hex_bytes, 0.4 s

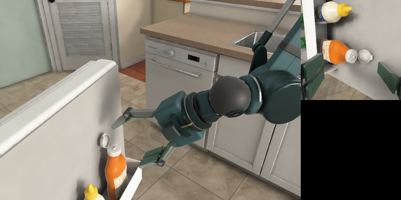R -52 458 534, -71 64 28, -60 -77 23, 120. Camera 1416, 0 52 86, 100 0 0

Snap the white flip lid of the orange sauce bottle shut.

853858A277FB8167EC445
